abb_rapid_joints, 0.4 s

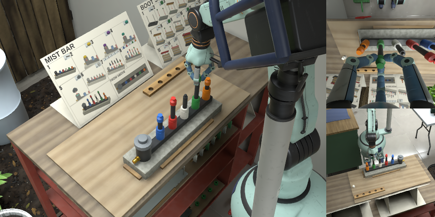R joints 16 5 116 2 52 -77, 373 -106 221, 0 0 -100, 50 87 0, 16, tips 0 -16 146, 14 9 145, -13 8 145. Torso joints 291. Base. Camera -176 682 1082, 46 -51 -73, -74 -67 0
MoveAbsJ [16.0,5.3,116.3,2.3,52.1,-77.3], vmax, fine, tool0;
g_MoveTo 15.7;
Set_thumb [0.0,-16.4,145.6];
Set_index [13.5,8.7,144.9];
Set_middle [-12.6,8.3,145.0];
Set_torso [290.6];
Set_base [0.0,0.0,0.0];

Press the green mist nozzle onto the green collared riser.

MoveAbsJ [16.0,5.1,116.1,2.3,52.7,-77.3], vmax, fine, tool0;
g_MoveTo 0.8;
Set_thumb [0.0,-4.8,140.8];
Set_index [-0.2,0.3,137.3];
Set_middle [1.2,-1.1,137.2];
Set_base [-0.2,0.2,0.0];
